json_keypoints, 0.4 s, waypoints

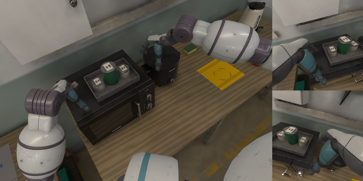R 656 288 394, -22 26 -94, 76 65 0, 119, tips 22 -14 152, 30 129 153, 6 130 154. L 379 571 391, 27 -23 -94, -66 -75 -1, 119, tips 21 14 152, 29 -125 155, 5 -130 154. Camera 1 173 1021, 57 19 -80, 20 -98 -9
{"right": {"points": [682.5, 257.4, 507.4, 603.3, 242.9, 394.5, 708.8, 333.4, 394.4], "thumb": [21.7, -13.5, 151.8], "index": [29.8, 129.4, 153.4], "middle": [5.8, 129.9, 154.5]}, "left": {"points": [346.8, 598.3, 503.2, 332.9, 519.2, 390.2, 425.2, 623.1, 391.5], "thumb": [21.5, 14.0, 151.5], "index": [29.4, -124.6, 155.1], "middle": [5.5, -130.3, 154.5]}}

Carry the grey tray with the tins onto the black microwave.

{"right": {"points": [681.7, 257.3, 508.3, 602.4, 242.4, 395.5, 708.1, 332.7, 394.9], "thumb": [22.2, -13.8, 151.7], "index": [29.7, 129.5, 153.3], "middle": [5.8, 130.1, 154.5]}, "left": {"points": [346.4, 597.4, 505.0, 332.4, 518.1, 392.1, 424.8, 621.9, 393.3], "thumb": [21.4, 13.9, 151.5], "index": [29.6, -129.9, 153.0], "middle": [5.4, -130.1, 154.5]}}
